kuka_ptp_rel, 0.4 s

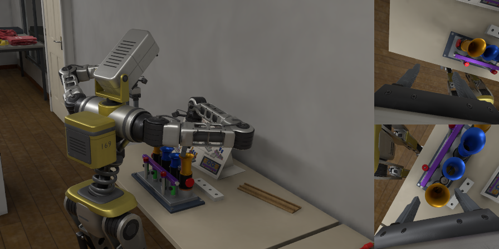R joints 84 51 -78 127 -80 89 -40, 323 -132 241, -9 19 -98, 90 44 0, 86. L joints 115 62 -98 114 -73 98 36, 383 261 319, -1 0 -100, -28 -96 1, 80. Torso joints 465. Base. Camera -974 -1186 931, 73 59 -33, 64 -77 2

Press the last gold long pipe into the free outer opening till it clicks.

R: PTP_REL {A1 3.33, A2 -5.71, A3 -2.36, A4 1.37, A5 -4.46, A6 6.56, A7 -1.70}
